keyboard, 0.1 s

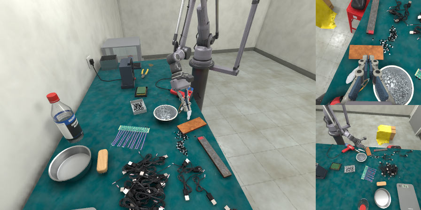R 120 438 547, 25 83 -50, -90 1 -44, 2. Camera 1282, -3 61 80, 100 4 0

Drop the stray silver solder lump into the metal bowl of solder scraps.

> a19 f1 w4 e4 x2
